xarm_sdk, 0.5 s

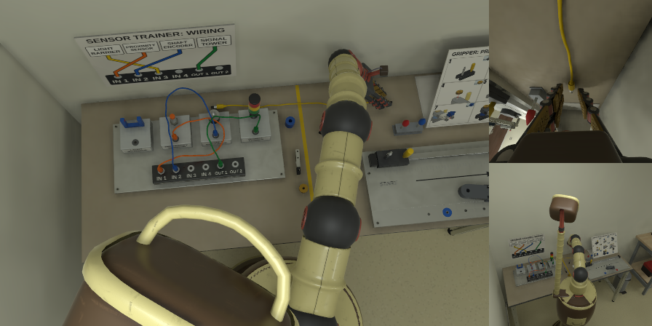R 809 -115 39, 12 -64 -76, 94 31 -11, 32. Camera 77 146 1485, 25 8 -96, 30 -95 0
arm.set_servo_cartesian([808.9, -115.2, 39.3, -171.8, 39.5, 113.4])
arm.set_gripper_position(204)

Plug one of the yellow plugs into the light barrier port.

arm.set_servo_cartesian([809.4, -115.1, 27.2, -171.8, 39.5, 113.4])
